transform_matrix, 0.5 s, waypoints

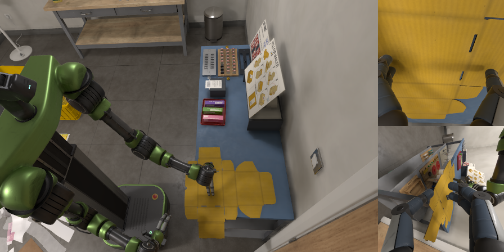R 384 -163 875, 29 88 -37, 12 35 93, 28, tips 0 -23 145, 12 22 147, -12 22 147. L 609 80 816, 12 1 -99, 1 100 1, 126, tips 0 93 134, 12 -92 135, -12 -92 135. Base. Camera 620 -424 2155, -10 54 -83, 100 4 -9
right matrix: -0.949 0.116 0.293 0.384 0.315 0.351 0.882 -0.163 0.000 0.929 -0.369 0.875; gripper: 0.028; thumb: 0.000 -0.023 0.145; index: 0.012 0.022 0.147; middle: -0.012 0.022 0.147
left matrix: -0.993 0.010 0.120 0.609 0.012 1.000 0.010 0.080 -0.120 0.012 -0.993 0.816; gripper: 0.126; thumb: 0.000 0.093 0.134; index: 0.012 -0.092 0.135; middle: -0.012 -0.092 0.135
base: 0.000 0.000 0.000

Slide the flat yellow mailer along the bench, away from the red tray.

right matrix: -0.949 0.117 0.293 0.384 0.315 0.351 0.882 -0.163 0.000 0.929 -0.370 0.874; index: 0.012 0.022 0.146; middle: -0.012 0.022 0.146
left matrix: -0.992 -0.013 0.126 0.633 -0.011 1.000 0.015 0.123 -0.126 0.013 -0.992 0.802
base: 0.000 0.000 0.001
